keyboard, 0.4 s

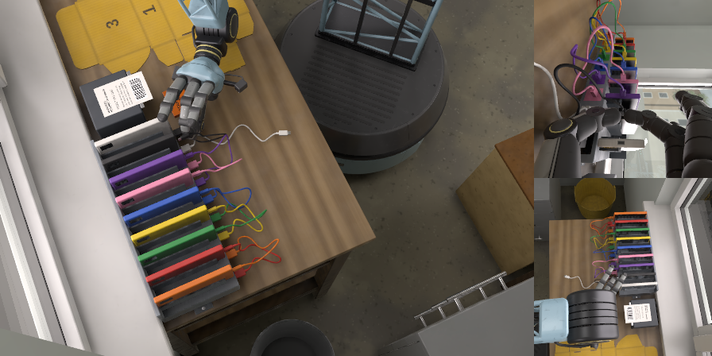R -170 1222 538, -22 3 -98, -5 -100 -2, 4, tips 0 -16 159, 30 94 176, 0 12 161, -30 94 177. Camera 2052, 0 94 34, 100 0 0

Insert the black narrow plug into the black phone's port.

> a4 s3 x4
